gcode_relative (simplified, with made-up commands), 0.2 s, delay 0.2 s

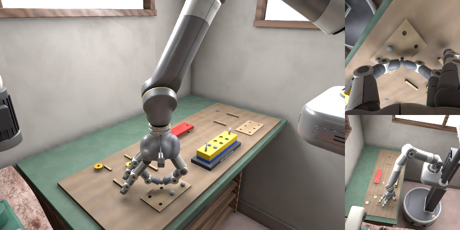R 443 342 38, 0 0 -100, 66 75 0, 8, tips 0 -18 157, 30 109 169, 0 14 159, -30 111 167. Base. Camera -1 708 516, 67 -62 -40, -68 -73 0

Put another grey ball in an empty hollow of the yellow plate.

G91 G1 X2.1 Y-35.9 Z27.0 A0.0 B0.0 C0.0 S0.0
M100 (index) 0.0 -2.5 1.4
M100 (ring) 0.0 -5.3 2.4
